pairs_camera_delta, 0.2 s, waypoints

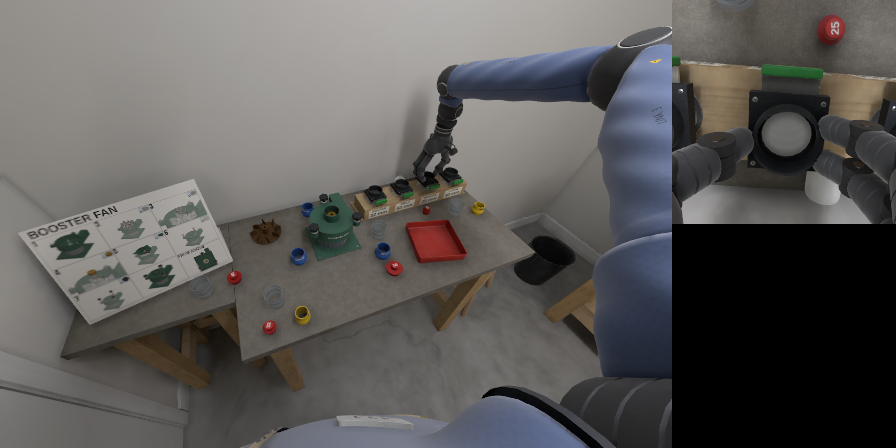R 384 -208 1038, 0 68 73, -93 26 -25, 47, tips 0 -35 176, 15 36 178, -15 35 178. Base. Camera 1536, 0 -69 -73

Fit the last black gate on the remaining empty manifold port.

position x=+0 y=+3 z=+4 rotation rx=+0.1 ry=+0.0 rz=+0.0 grip=-15 thumb thumb_x=+0 thumb_y=+19 thumb_z=-5 index index_x=+0 index_y=-16 index_z=-3 middle middle_x=+0 middle_y=-14 middle_z=-3 | base forward=+0 left=+0 turn_left=+0.0
